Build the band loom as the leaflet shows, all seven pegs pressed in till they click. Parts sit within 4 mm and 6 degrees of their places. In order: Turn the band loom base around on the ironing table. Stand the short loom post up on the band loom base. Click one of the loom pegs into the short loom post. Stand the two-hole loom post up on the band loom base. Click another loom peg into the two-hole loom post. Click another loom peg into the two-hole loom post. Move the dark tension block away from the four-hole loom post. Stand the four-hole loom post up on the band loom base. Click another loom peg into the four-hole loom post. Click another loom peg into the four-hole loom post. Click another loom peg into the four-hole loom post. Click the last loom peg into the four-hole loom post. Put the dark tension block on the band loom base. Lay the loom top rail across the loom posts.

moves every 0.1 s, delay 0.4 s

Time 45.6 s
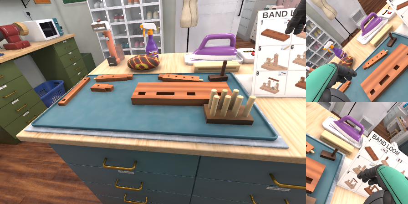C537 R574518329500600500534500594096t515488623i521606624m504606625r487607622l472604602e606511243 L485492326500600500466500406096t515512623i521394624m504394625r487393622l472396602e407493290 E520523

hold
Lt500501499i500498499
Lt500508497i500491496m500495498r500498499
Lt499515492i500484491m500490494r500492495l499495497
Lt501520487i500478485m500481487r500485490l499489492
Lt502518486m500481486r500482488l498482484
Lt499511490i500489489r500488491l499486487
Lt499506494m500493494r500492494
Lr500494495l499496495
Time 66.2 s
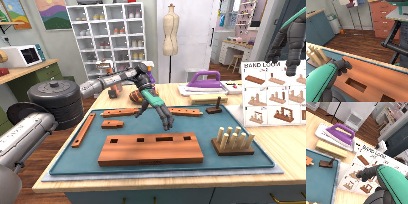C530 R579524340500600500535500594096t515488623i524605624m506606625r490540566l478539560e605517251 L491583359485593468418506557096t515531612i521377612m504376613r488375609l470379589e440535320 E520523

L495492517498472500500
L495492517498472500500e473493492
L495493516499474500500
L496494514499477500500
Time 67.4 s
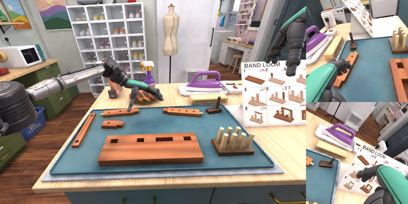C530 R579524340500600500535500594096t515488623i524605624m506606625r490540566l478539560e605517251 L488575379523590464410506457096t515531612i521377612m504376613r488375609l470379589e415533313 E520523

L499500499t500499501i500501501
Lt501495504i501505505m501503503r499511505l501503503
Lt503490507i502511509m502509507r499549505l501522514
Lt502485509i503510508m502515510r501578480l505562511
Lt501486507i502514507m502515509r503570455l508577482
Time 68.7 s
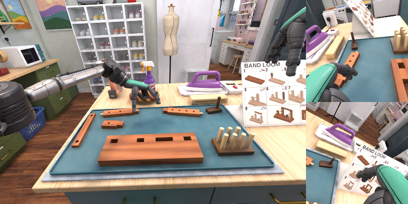C530 R579524340500600500535500594096t515488623i524605624m506606625r490540566l478539560e605517252 L488575379524590464410506456096t516512623i524394624m506393625r490459569l479462563e415533313 E520523

B479528525
B475533530
Ll500499499 B475533531
B478529527
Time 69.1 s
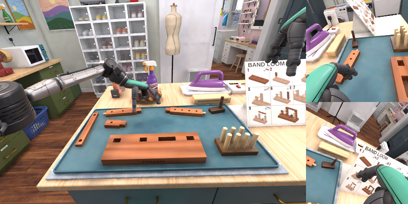C530 R579525340499600500535501594096t515488623i524605624m506606625r490540566l478539560e605517250 L487575379523591464410505456096t516512623i524394624m506393625r490460566l479462562e415532314 E521523

B482523521
L506500500500500501500 B489514514
hold
hold
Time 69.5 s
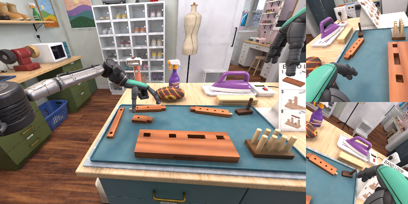C530 R579523340501600500535500594096t515488623i524605624m506606625r490540566l478539560e609517251 L488575379524590464411507456096t516512623i524394624m506393625r490459566l479461560e419533315 E520523

hold
hold
hold
hold
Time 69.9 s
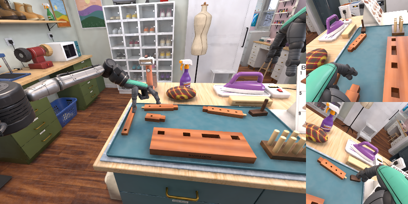C530 R579523340501600500535500594096t515488623i524605624m506606625r490540566l478539560e606517252 L488575379524590465411506456096t516512623i524394624m506393625r490459566l478461559e416533314 E520523

E488505
E462515
L502500500 E432527
E414534
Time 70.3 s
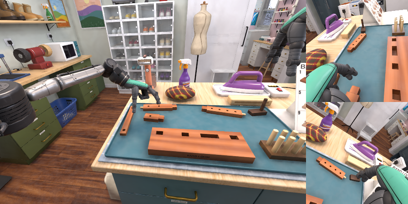C530 R579524340500600500535500594096t515488623i524605624m506606625r490540566l478539560e605517252 L488575379523590464410506456096t516512623i524394624m506393625r490459566l478461559e415533313 E520523

E419532
E444522
hold
hold
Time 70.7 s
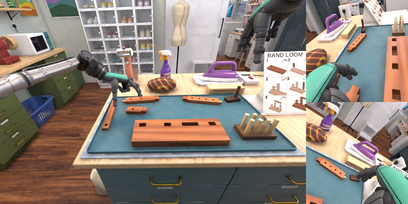C535 R558522354500600500518500598096t515488623i524605624m506606625r490540566l478539560e600515271 L462574375529591469420506441096t516512623i524394624m506393625r490459566l478461559e401531298 E510528

hold
hold
hold
hold
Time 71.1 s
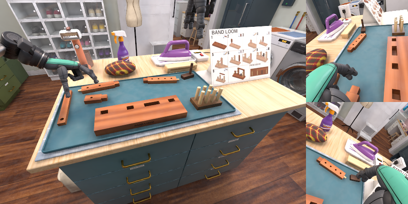C540 R528521365500600500494500600096t515488623i524605624m506606625r490540566l478539560e587514295 L429572364536590477436506423096t516512623i524394624m506393625r490459566l478461559e388529275 E497533

L498501501500497500500t500498501i500506502m500503501
L497504503500493500500t499493501i500513501m500508500
L494508505499487500500t499489501i500516501m500512500
L491511507498482499500t500488501i500513500m500511500
L489513510498477499500t500488500i500505500m500512500
L488515511498473499500t500494501i499504501m500503500
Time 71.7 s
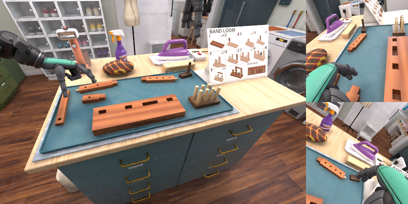C540 R527521366500600500494500600096t515488623i524605624m506606625r490540566l478539560e587514295 L427572364536590478438506422096t516512623i524395624m506394625r490459566l478461559e388529273 E496533

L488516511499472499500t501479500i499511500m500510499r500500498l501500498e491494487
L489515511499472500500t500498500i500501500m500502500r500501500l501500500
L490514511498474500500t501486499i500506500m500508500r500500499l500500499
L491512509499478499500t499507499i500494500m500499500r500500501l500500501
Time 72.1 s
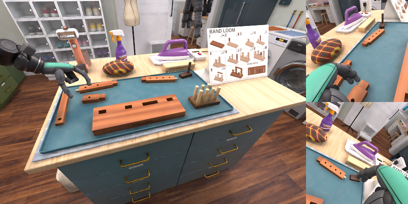C540 R527521366500600500494500600096t515488623i524605624m506606625r490540566l478539560e587514295 L424577367542590486460504408074t515498625i524412625m506408625r490459566l478461559e384530269 E496533

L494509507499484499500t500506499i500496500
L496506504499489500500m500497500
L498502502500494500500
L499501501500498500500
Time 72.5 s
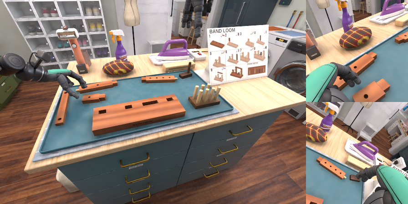C540 R527521366500600500494500600096t515488623i524605624m506606625r490540566l478539560e587514295 L419584373545589502500502400057t515488625i524417626m506414625r490460565l479461559e382527265 E496533

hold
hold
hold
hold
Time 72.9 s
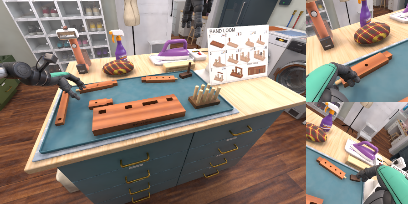C540 R527521366500600500494500600096t515488623i524605624m506606625r490540566l478539560e587514295 L417586375545589509518501402065t515493624i524413626m506413625r490460566l479461559e382525265 E496533

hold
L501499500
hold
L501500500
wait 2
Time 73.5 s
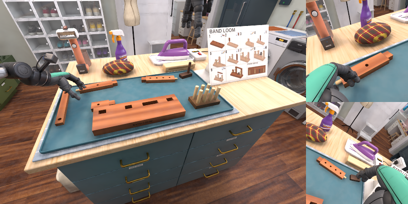C540 R527521366500600500494500600096t515488623i524605624m506606625r490540566l478539560e587514295 L417587375545589509518501402065t515494624i524413626m506413625r490460566l479461559e382526266 E496533

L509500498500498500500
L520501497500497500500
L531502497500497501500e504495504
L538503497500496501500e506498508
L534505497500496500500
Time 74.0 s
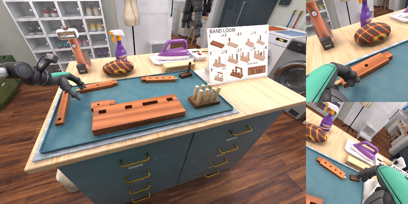C540 R527521366500600500494500600096t515488623i524605624m506606625r490540566l478539560e587514295 L417587376545589509518501402065t515494624i524413626m506413625r490460566l479461559e382525266 E496533

L525507498500497500500
L513509499
L504510499
L500509499
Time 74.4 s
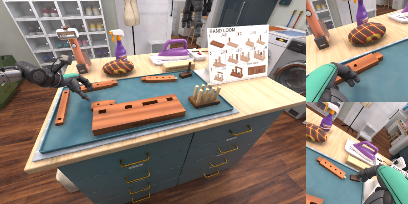C540 R527521365500600500494500600096t515488623i524605624m506606625r490540566l478539560e587514295 L429588374544589511523501403065t515494624i524413626m506413625r490460566l479461559e384523268 E496533

L499507500
L499504500
L498504501t499499501
L495503504t498500501
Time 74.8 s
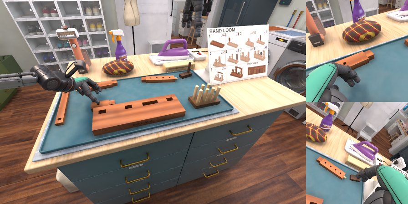C540 R527521365500600500494500600096t515488623i524605624m506606625r490540566l478539560e587514295 L436592374543589512526501403065t515494624i524413626m506413625r490460566l479461559e386523270 E496533

L492503507
L490502508t497498500
L488502509t496495500
L488502509
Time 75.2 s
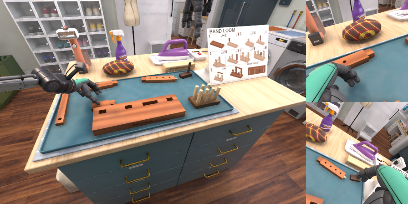C540 R527520366500600500494500600096t515488623i524605624m506606625r490540566l478539560e587514296 L436593374544589512526500403066t517494624i524413626m506413625r490460566l479461559e386524271 E496533

L489501507t495494500
L493498505t494494500
L497495503
L500492500t496496500
